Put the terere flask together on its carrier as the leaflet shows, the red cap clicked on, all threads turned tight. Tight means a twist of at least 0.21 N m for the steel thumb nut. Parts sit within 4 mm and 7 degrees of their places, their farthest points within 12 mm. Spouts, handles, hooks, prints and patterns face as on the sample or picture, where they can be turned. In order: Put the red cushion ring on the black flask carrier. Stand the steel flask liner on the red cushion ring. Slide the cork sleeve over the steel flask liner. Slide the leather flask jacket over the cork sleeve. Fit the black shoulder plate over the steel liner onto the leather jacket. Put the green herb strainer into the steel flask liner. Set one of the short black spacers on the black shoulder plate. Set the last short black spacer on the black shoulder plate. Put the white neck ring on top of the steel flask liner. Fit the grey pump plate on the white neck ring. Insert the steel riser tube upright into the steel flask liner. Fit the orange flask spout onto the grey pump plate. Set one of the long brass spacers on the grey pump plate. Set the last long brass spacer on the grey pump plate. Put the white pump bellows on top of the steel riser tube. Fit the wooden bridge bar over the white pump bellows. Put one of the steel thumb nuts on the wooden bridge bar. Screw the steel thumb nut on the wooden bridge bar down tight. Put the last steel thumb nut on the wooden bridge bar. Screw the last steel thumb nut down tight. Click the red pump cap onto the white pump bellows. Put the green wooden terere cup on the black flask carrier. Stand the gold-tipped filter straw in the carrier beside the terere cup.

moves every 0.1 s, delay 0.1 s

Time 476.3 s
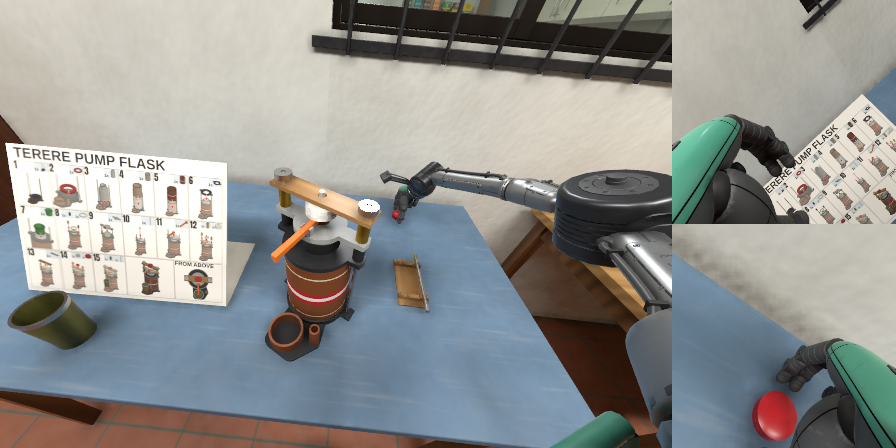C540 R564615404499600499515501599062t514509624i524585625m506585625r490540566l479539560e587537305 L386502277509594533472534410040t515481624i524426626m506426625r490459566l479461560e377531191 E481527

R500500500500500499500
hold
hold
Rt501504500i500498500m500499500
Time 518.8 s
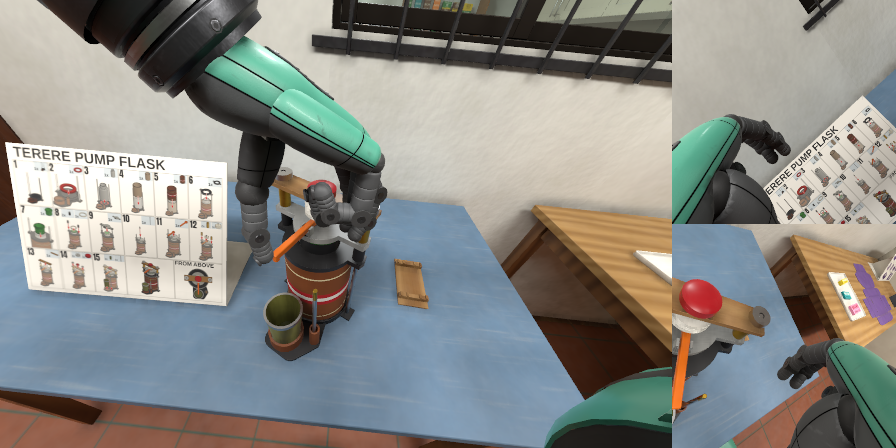C540 R498535288504599487588503547070t515504625i524589626m506589625r490540566l478539559e556475279 L387501277510594533473534410072t515497625i524410625m506410625r490459566l478461560e378531191 E481527

hold
hold
hold
hold
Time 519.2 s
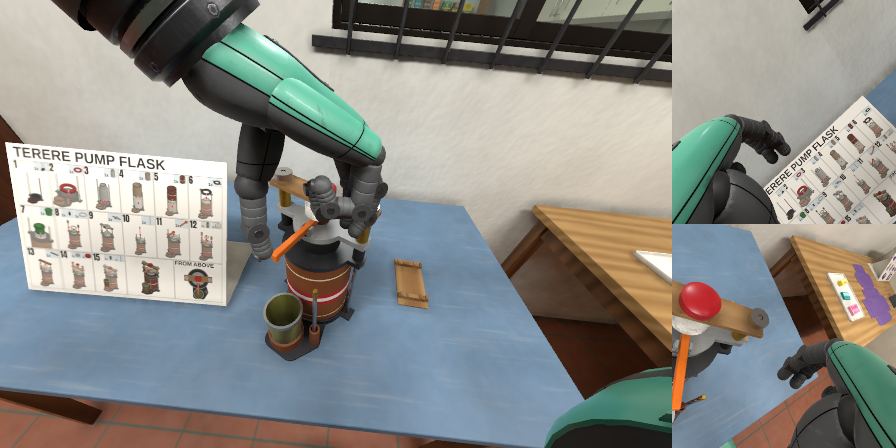C540 R498535288504599487588503547070t515504625i524589626m506589625r490540566l478539559e556475279 L387501277510594533473534410072t515497625i524410625m506410625r490459566l478461560e378531191 E481527

hold
hold
hold
hold
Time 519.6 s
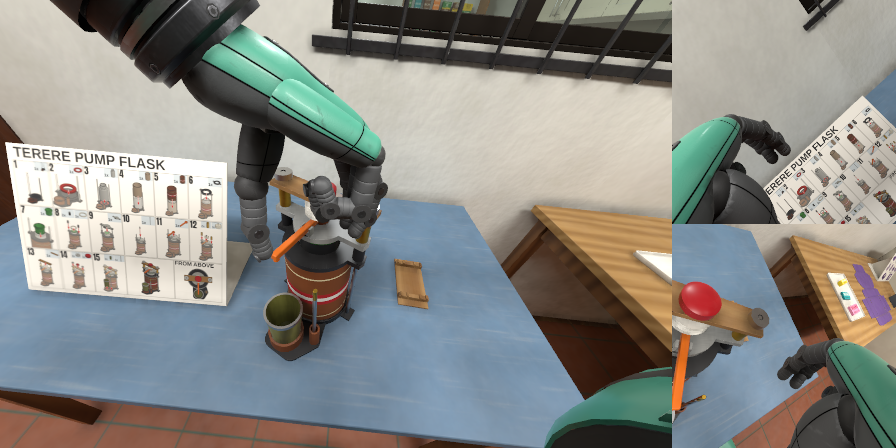C540 R498535288504599487588503547070t515504625i524589626m506589625r490540566l478539559e556475279 L387501277510594533473534410072t515497625i524410625m506410625r490459566l478461560e378531191 E481527

done
